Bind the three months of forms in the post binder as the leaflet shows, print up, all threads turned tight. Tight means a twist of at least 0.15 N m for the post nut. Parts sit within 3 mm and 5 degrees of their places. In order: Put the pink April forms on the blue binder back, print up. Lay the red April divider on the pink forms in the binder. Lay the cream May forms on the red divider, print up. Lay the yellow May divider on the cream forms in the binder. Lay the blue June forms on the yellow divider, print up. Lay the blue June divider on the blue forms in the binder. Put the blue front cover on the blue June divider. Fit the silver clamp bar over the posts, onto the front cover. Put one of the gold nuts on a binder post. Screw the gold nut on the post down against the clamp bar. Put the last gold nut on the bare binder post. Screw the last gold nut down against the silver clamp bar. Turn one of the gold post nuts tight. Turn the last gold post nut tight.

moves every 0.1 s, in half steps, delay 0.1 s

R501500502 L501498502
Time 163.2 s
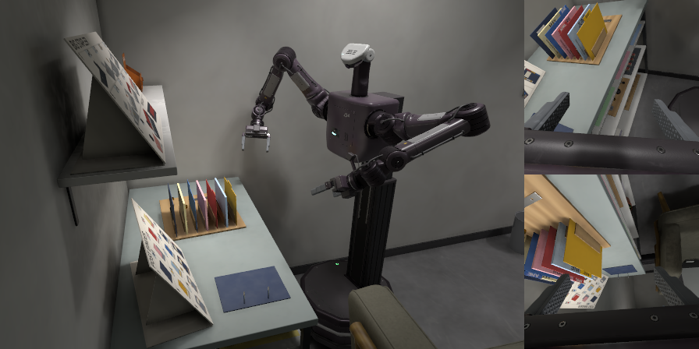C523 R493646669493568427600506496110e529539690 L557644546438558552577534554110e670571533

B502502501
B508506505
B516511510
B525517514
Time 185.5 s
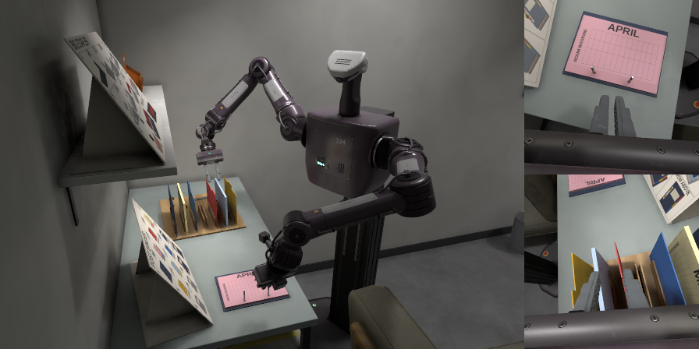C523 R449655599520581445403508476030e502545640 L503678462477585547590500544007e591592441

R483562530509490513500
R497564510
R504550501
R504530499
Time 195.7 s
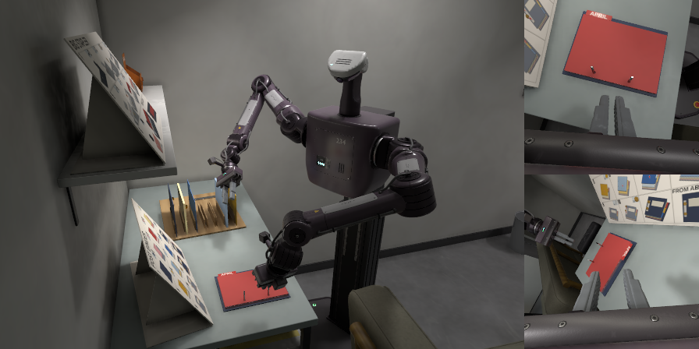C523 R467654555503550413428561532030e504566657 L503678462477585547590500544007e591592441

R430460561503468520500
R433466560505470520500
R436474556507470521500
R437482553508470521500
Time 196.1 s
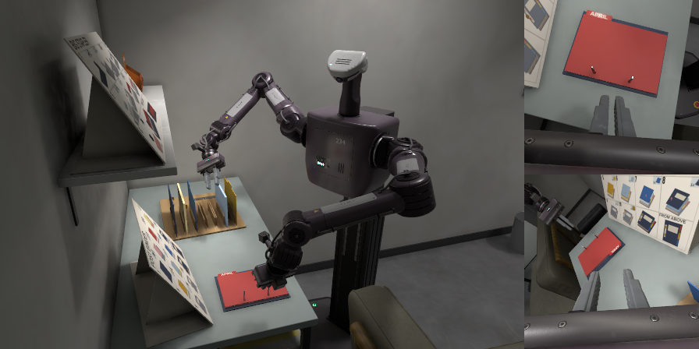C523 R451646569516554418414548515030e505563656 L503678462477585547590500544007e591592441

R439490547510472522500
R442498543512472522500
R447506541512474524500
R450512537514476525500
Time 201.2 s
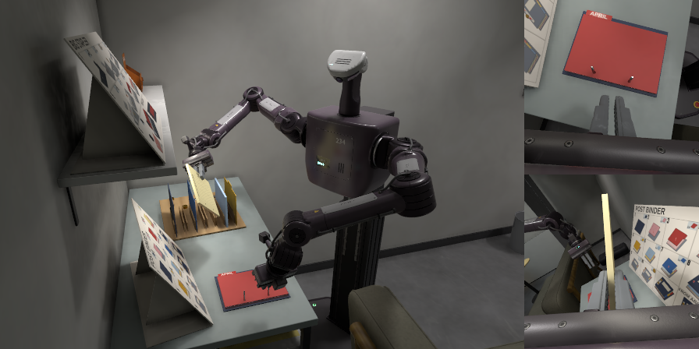C523 R446630546518522404409541492008e495579656 L503678462477585547590500544007e591592441

R554528464497520468500
R554532464497518468500
R555536462497516468500
R555540460497518466500
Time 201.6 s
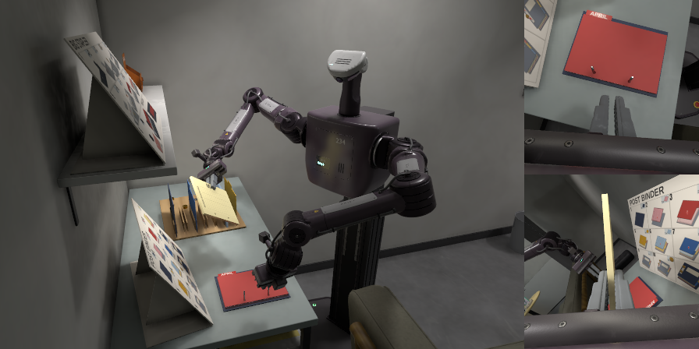C523 R457637538508517402422563504008e495580656 L503678462477585547590500544007e591592441

R556544458497518466500
R558550457495518467500
R559558455495516467500
R558562452495516467500
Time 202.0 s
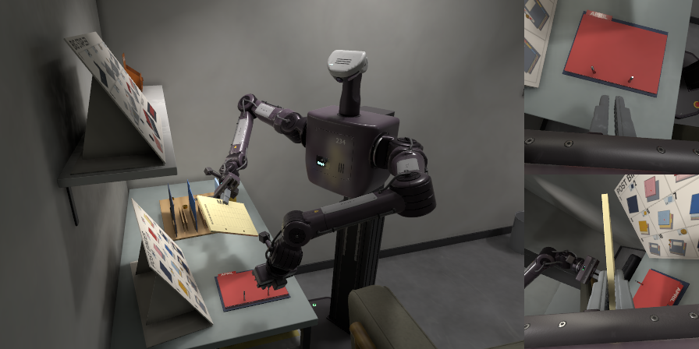C523 R469648528498513401442581512008e489587653 L503678462477585547590500544007e591592441

R558568450495516467500
R559574448495516467500
R555576447493516467500
R550578450493516467500
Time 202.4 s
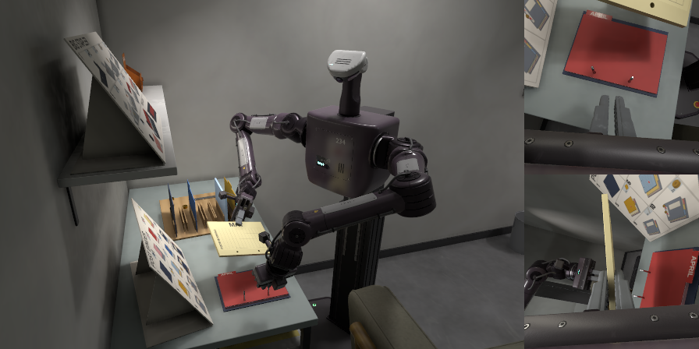C523 R481664516488511401466593515008e480606645 L503678462477585547590500544007e591592441

R543578452491516466500
R532576453491514468500
R522566461491510474500
R511548476492508483500e512552460
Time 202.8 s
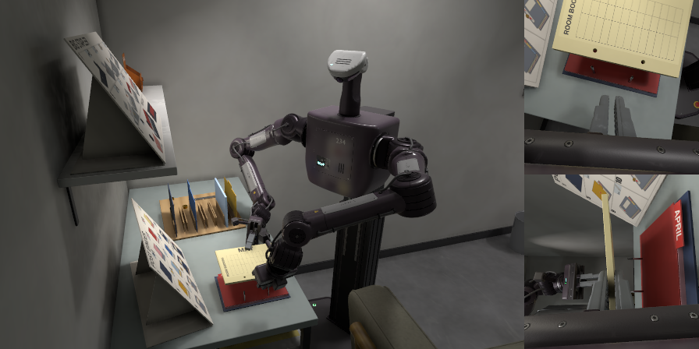C523 R489681506479509403491599511008e480630632 L503678462477585547590500544007e591592441

R505530489496504491500e505528474
R501516496
R502508501
hold
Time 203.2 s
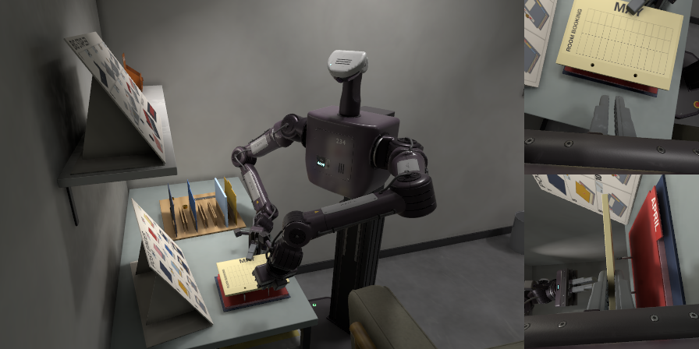C523 R489688503477508403498600509008e482638626 L503678462477585547590500544007e591592441

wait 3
R499498502
hold
hold
R502496501
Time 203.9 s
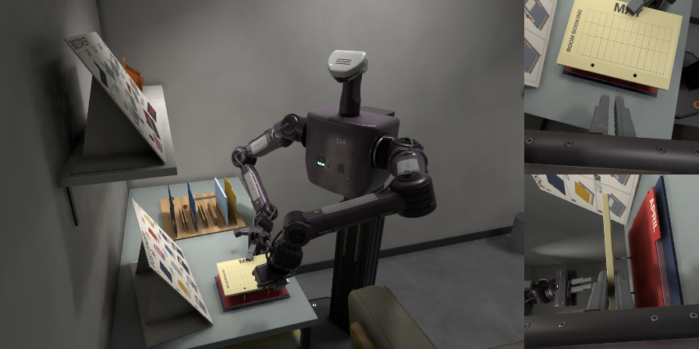C523 R489688503477508403497600509008e482638626 L503678462477585547590500544007e591592441

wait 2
R500498500
R500500500496502499500
R502502501
hold
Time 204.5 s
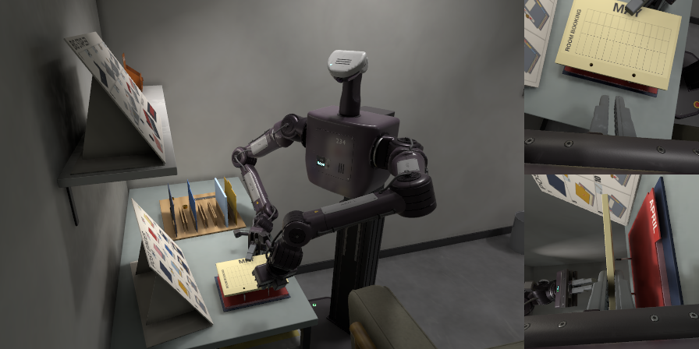C523 R489689503476507403498600508008e482638626 L503678462477585547590500544007e591592441

R501502502499500502500
R501506502
R502508501
R502512501502500501500
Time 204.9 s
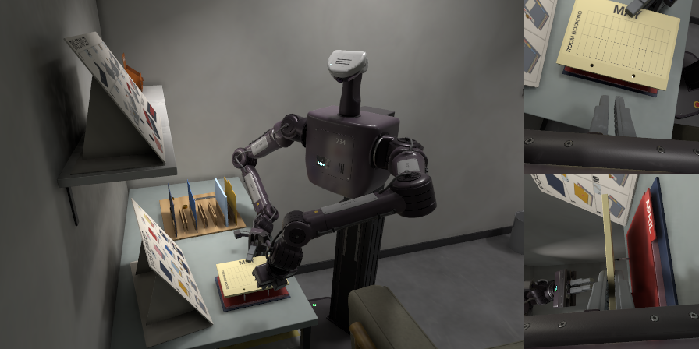C523 R489690503476507403497600508008e483639625 L503678462477585547590500544007e591592441

R502514501506500502500
R502514501510500503500
R502508501
hold
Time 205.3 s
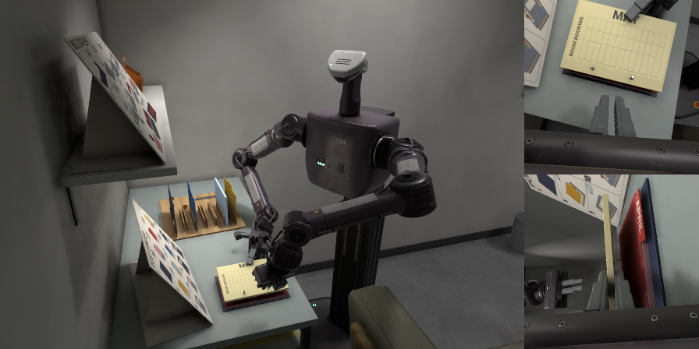C523 R489693503476512404496599513008e483640625 L503678462477585547590500544007e591592441

hold
R502498501499500502532
hold
R502498501500500500500
hold
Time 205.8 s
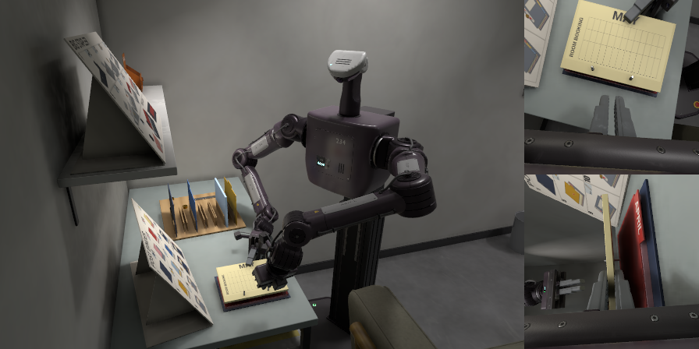C523 R489693503476512404495599514009e483640625 L503678462477585547590500544007e591592441

hold
hold
R501498502
R504498509
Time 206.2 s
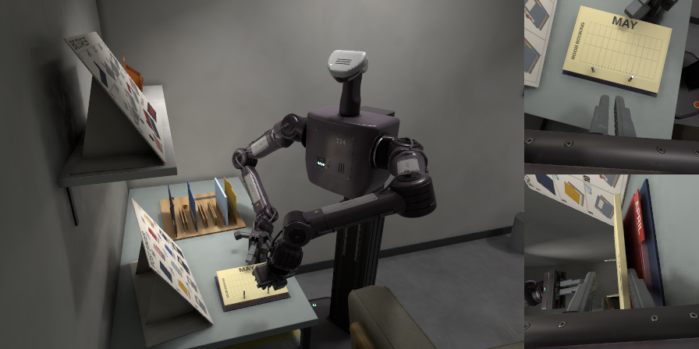C523 R489693503476512404496599514040e483640625 L503678462477585547590500544007e591592441

R507498519
R509500532
R511498547
R514484558501496504500
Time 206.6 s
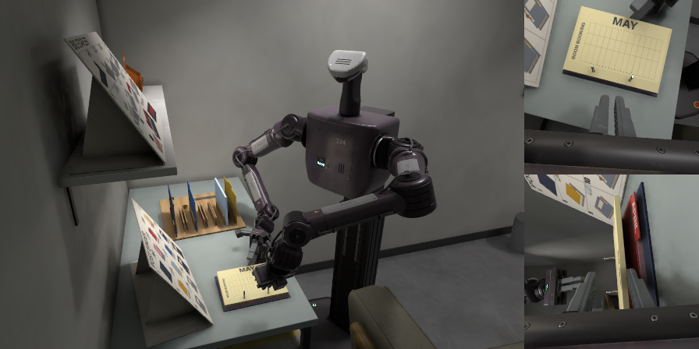C523 R490693508476512404496599514040e483638627 L503678462477585547590500544007e591592441

R515470565504492509500
R510458559508486517500
R504448551512478524490
R502446542513476527500
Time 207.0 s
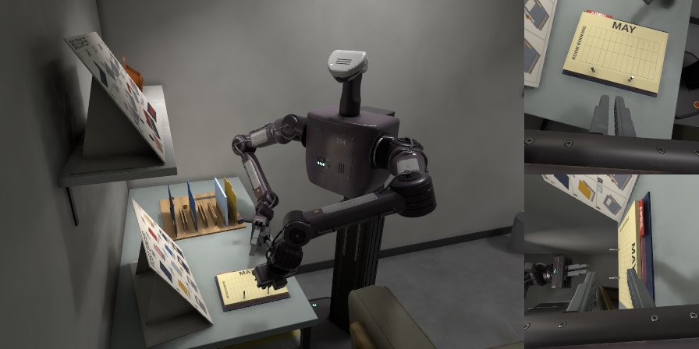C523 R492686521483515403485597517040e482627637 L503678462477585547590500544007e591592441

R502448538511476526500
R500448535511476526500
R498450535511476528500
R498452537513476527500
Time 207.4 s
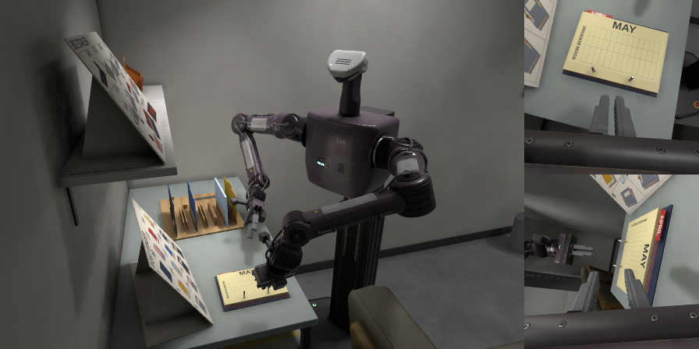C523 R492675530497522403462590522030e482606646 L503678462477585547590500544007e591592441

R495454538513476527500
R491458539513476527500
R486460540512476524500e543428525
R479462544512476524500
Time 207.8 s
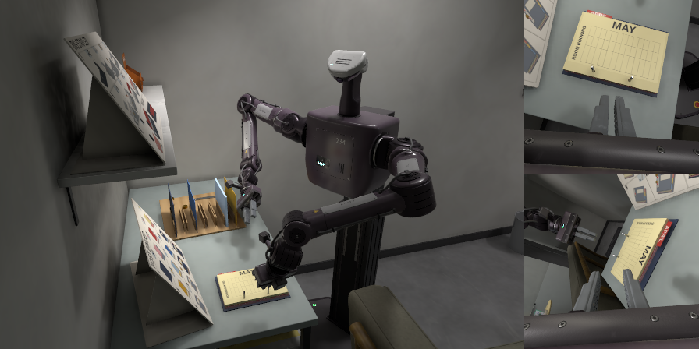C523 R490665538509533406441578522030e488586653 L503678462477585547590500544007e591592441

R474468547514476525500
R469472549516474525500
R462476553514474525500
R452482559514476525500
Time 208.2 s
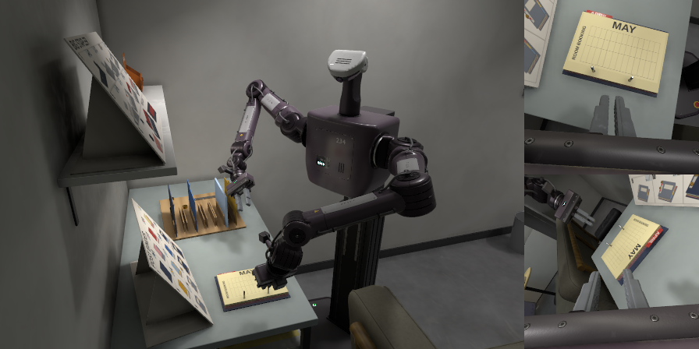C523 R483658549519545413424563516030e499572656 L503678462477585547590500544007e591592441

R449488562514476525500
R451490567514476525500
R459492571516476523500
R468492574516476525500
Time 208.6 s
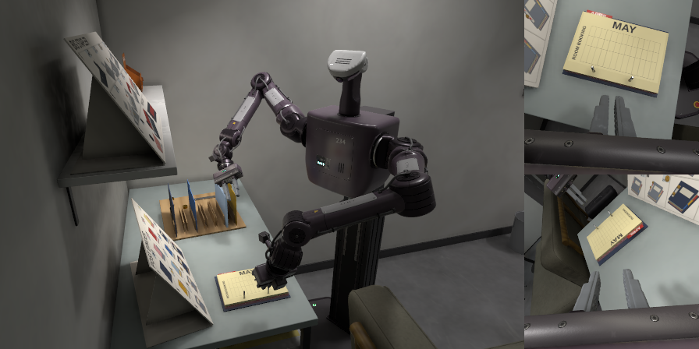C523 R472656563524558422412546507030e504563655 L503678462477585547590500544007e591592441

R473492578513476527500
R481492580514476525500
R488492584514476525500
R494494586511476526500
